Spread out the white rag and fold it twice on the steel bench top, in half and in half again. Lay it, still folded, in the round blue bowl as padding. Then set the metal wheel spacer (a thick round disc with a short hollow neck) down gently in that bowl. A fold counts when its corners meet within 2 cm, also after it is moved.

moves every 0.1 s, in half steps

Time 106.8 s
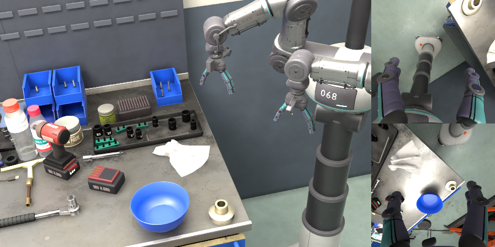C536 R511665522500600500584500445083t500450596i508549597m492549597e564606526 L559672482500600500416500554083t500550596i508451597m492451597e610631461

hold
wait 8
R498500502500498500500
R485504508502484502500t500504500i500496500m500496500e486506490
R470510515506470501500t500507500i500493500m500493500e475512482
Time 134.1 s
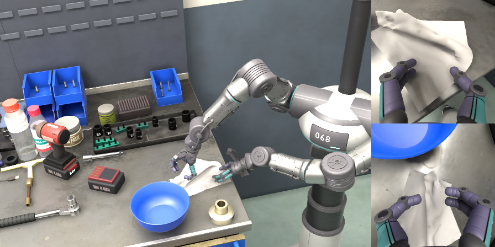C536 R479732503461591488427477564028t500480584i508519585m492519585e538657517 L510743516421556523535511593045t500528596i508473597m492472597e590711476

R505474582504512471500
R502480591503514469500
R502482593503514469500
R504482592503514467500
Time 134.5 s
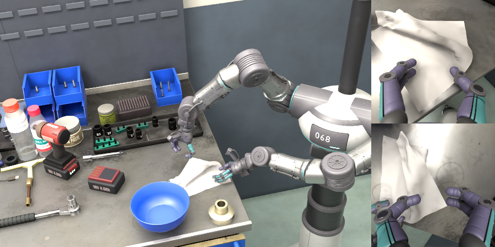C536 R481726524484598493430494571030t500479584i508520585m492520585e535653525 L510743516421556523535511593045t500528596i508473597m492472597e590711476

R503484581502512471500
R501492546501508484500
hold
hold
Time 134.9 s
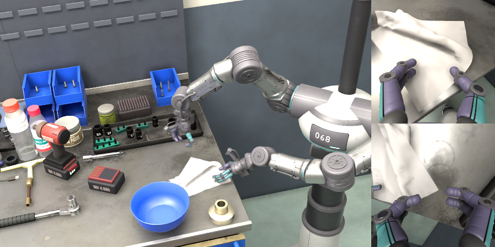C536 R482725533494600494434500575030t500479584i508520585m492520585e532653529 L510743516421557523535511593045t500528596i508473597m492472597e590711476

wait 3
R498500498
Lt500504500
hold
hold
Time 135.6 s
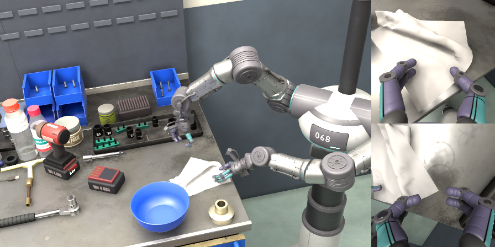C536 R482725532494600494434500575030t500479584i508520585m492520585e532653529 L510744516421557523535511593045t500528596i508473597m492472597e590711476

R506520511501514496500 Lt500504501
R512540522501526494500 Lm500501500
R512546526501532492500
R512546526501534492500
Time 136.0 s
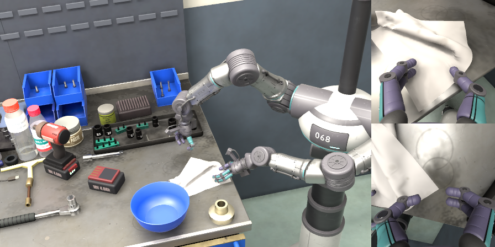C536 R484731536497600495446502584030t500479584i508520585m492520585e529655529 L510743516421557523535511593044t500528596i508473597m492472597e590711476

R512550526503532491500
R512550522503528493500
R508544515501518496500
R503536508500508498500
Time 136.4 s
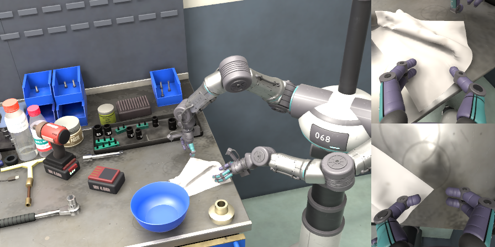C536 R486742541501600497464503593030t500479584i508520585m492520585e524660529 L510743516421557524535511593044t500528596i508473597m492472597e590711476

R500532502
R500530500t500502500i500498500m500498500
R500518498500500500500t500504499i500498499m500498499
R501506496t500506498i500497499m500497499
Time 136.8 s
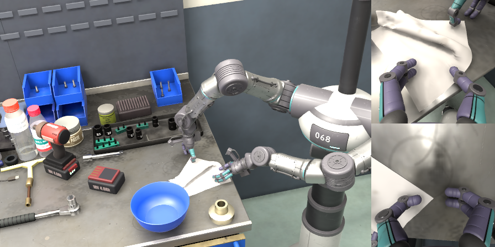C536 R487747541501600497465503594027t500481583i508519584m492519584e521663530 L510743516421556523535511593044t500528596i508473597m492472597e590711476

R501506494t500506498i500496499m500496499
R501504494t500503499i500498500m500498500
R501502494t500502500i500497501m500498501
R501502494i500499501 Lt500505500
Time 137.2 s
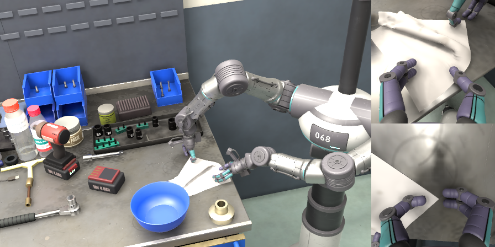C536 R487747540501600497465503594019t500486582i508516583m492517583e522663529 L510743516421556523535511593044t500528596i508473597m492472597e590711476

R503502493t500502500i500497500m500497500
R503502493i500498501m500498501
R501502492t500503499i500497500m500497500
R501502494t500501501i500499501m500498501
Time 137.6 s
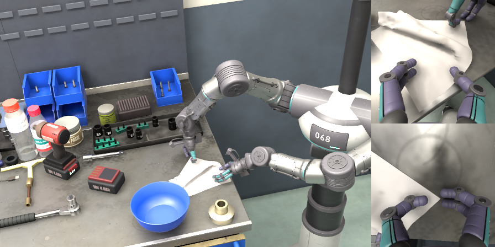C536 R487747539501600497465503594014t500489581i508513583m492514583e522663528 L510743516421556523535511593044t500528596i508473597m492472597e590711476

R501502494t500502500i500497500m500497500
R501502494t500503500m500497500 Lt500504500
R501502496i500497500
Rt500503500m500497501
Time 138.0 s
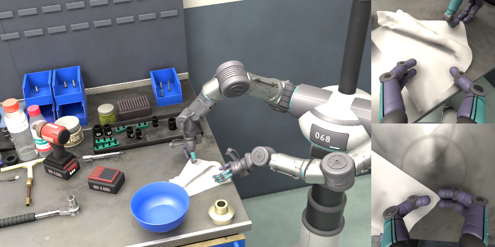C536 R488748538501600497465503594008t500492581i508511582m492511582e522663528 L510743516421556523535511593044t500528596i508473597m492472597e590711476

Ri500497501
Rt500502500m500498501
Ri500497500m500498500
Rt500502499m500497500
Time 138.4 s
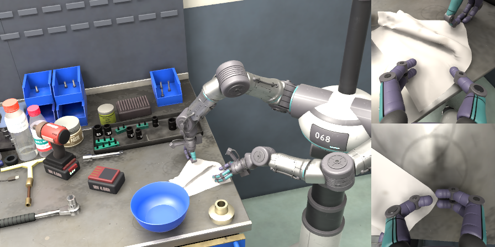C536 R488747538501600497465503594003t500494581i508508582m492509582e522663528 L510744516421557523535511593044t500528596i508473597m492472597e590711476

Rt500502499i500498500
Rt500502500 Lm500499500
Rt500502500i500498500m500498500 Lt500504501
Rt500502500
Ri500498500m500498500 L504502497
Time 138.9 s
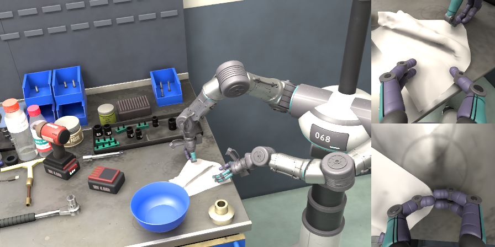C536 R488748538501600497465503594000t500497581i508506582m492506582e522663528 L510743516421556523535511593044t500528596i508473597m492472597e590711476

R500498500t500502500i500498500 L514490496
Rm500498500 L523478492
R500496500t500502500i500498500 L529470491t500499500
R504490497500496500500i500498500m500498500 L536468486502496498500t500497500
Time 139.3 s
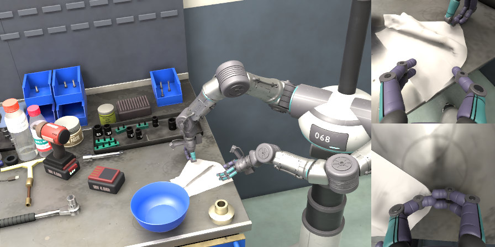C536 R488747538501600497465503594000t500498581i508504582m492504582e523663528 L514740514421557523535512593048t500532597i508473597m492472597e592709472

R511478490502482502500t500502500i500498500m500498500 L552468472504486489500
R518468485502472502500i500497500 L566470459507478481500
R520466483502468502500t500502499m500498500 L572470456506474477500
R521468478505468503500t500503499i500497499m500497500 L570470457506474477500e538480458
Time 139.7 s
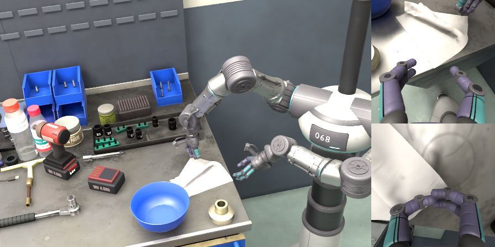C536 R491741535501600498449502586000t500499582i508503583m492504583e528658526 L527733506426566514523505597045t500529597i508473597m492472597e599703462

R524468470507468503500 L570472455509474478500t500500499e538478462
R528470461507470505500i500497499m500497499 L572472454509474478500e541474463
R530474457507472507500t500503498 L570472457509474478500
R520484473m500497498 L544482473506484485500
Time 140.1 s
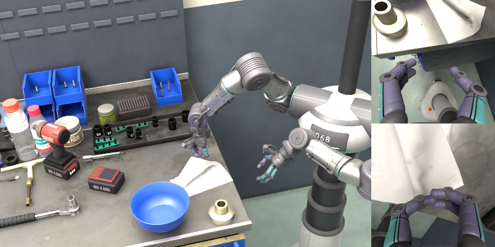C536 R496735527496600503431495572000t500499582i508502583m492503583e538654521 L543727496436576505503496600045t500529596i508473597m492472597e608698453

R507496491500494502500i500497498 L515494492501494494500
Rt500501500i500499500m500499500
R500500500t500500501m500500501
hold
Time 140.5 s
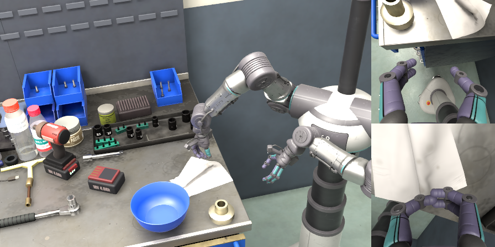C536 R497735526495600503429494570000t500499583i508503584m492503584e539654520 L545727495438578504500496600045t500529596i508473597m492472597e609697453

Rm500499500
Rm500499499
R497502507500504500500t500498500i500502500m500502500 L513494492501492496500
R492504513498510498500t500489502i500511501m500510501 L531486481504484489500
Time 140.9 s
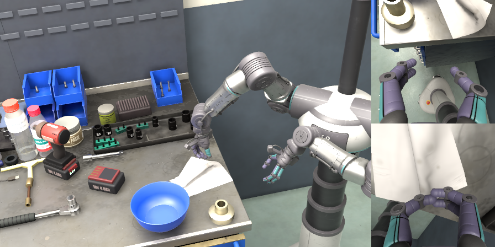C536 R497735526496600503430494571000t500498583i508503584m492503584e539654521 L545726495438578503500495600045t500529596i508473597m492472597e609697452

R489506518498514498500t500480501i500518500m500517500 L543482475506478485500
R487508520498514498500t500480501i500518500m500518500 L544482473506476485500
R487508520498514498500 L544482471504476485500
R489506520498514498500 L542482471504478485500
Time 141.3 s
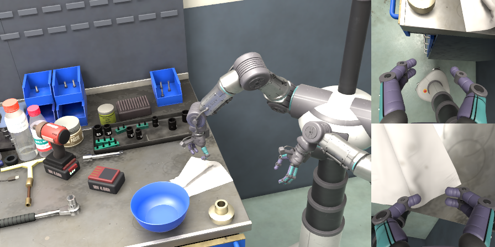C536 R494736530497600502438497578032t500478585i508521585m492521585e535655523 L555722488448585496481493598045t500529596i508473597m492472597e615692449

R489506520498514498500 L542482473506478485500
R489506518498514498500 L544482473505476483500e525490490
R487506518497514496500 L542482473505476483500
R487506520497514496500 L542482471506476485500
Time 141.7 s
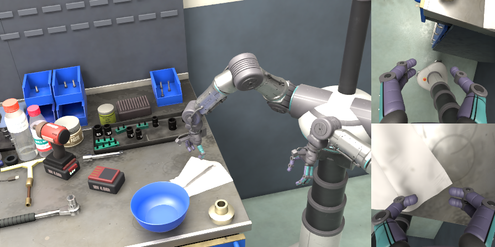C536 R492738534499600500446499584037t500475585i508523585m492524585e531656525 L564719482459591491463492593045t500529596i508473597m492472597e620689447

R489508520498514498500t500501499 L542482471504478485500
R489506518498514498500 L542482473504478485500
R489506518498512498500 L542484473506476485500
R489508518498512498500 L542482473506476485500
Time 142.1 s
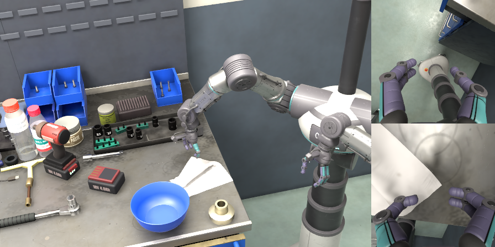C536 R489739538501600499454502589036t500476584i508523585m492524585e527658527 L572715477470595489449494586045t500529596i508473597m492472597e627686445

R492516513498510498500 L531486481502484489500
R497526507 L513494492501494496500
R498532502
R500532500i500499500m500499500
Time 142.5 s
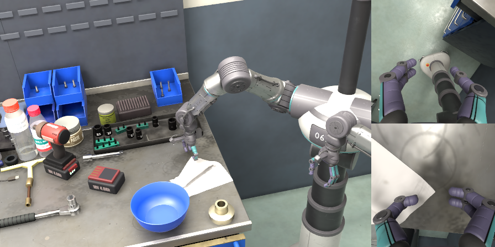C536 R488744540502600497459503591036t500476584i508523585m492524585e523661529 L578713473477597488440495580045t500529596i508473597m492472597e630685445

R502524498
R501510496t500503499i500497499m500497499
R503504493500500500500t500505499i500496500m500495500
R503504493t500505499i500496500m500495500
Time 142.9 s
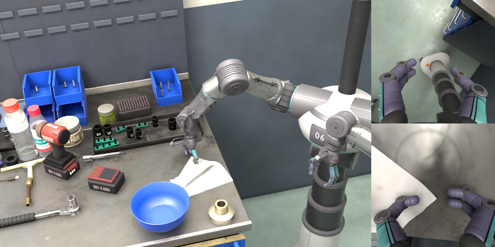C536 R488747540501600498459503591031t500479583i508521583m492521583e522662529 L578713473477597488441495580045t500529596i508473597m492472597e630685445

R503502493t500504499i500496500 L500500500
R503502493t500503500i500497500m500497500
R503502495t500503500i500497500
R503502495t500503500i500497500m500497500
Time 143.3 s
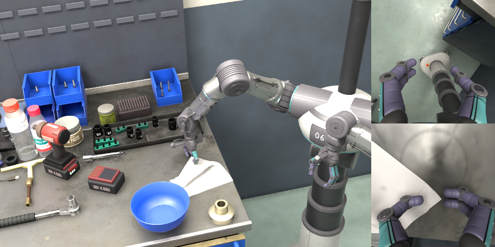C536 R488747538501600498459503591023t500483582i508518583m492518583e523662528 L578713473477597488441495580045t500529596i508473597m492472597e630685445

R503502493i500497501
R503502493t500502500i500497501m500497501
R503502495t500502500i500497501m500497501
R503502495t500502500m500497501
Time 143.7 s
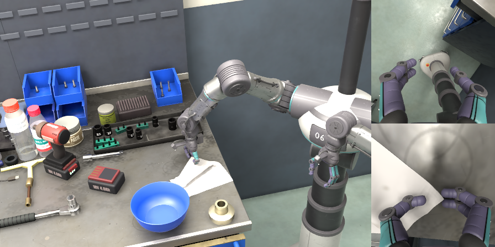C536 R489747537501600498459502591017t500486582i508514583m492515583e523662527 L578713473477597488441495580045t500529596i508473597m492472597e630685445

R505502493t500503500i500497500m500497500
R505502493t500503499i500496500m500496500
Rt500503499
Rt500503500i500497500m500497500
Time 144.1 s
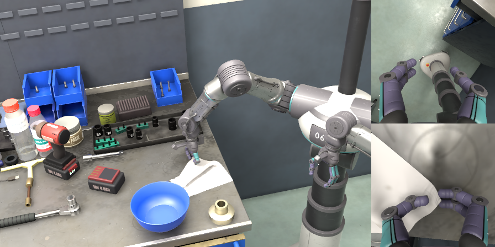C536 R490748536501600498459503591010t500490581i508511582m492511582e524662527 L578713473477597488441495580045t500529596i508473597m492472597e630685445

R500500498i500497500m500497500
Rt500502500
Rt500502500i500497501m500497501
Rt500503499
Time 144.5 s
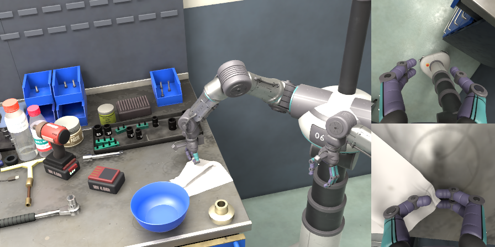C536 R489748536501600498459503591004t500492581i508508582m492508582e524662527 L578713473477597488441495580045t500529596i508473597m492472597e630685445

Ri500497500m500497500
Rt500503500i500497500
Rm500497500
Rt500502500i500498500
Rt500502500i500497500m500498500
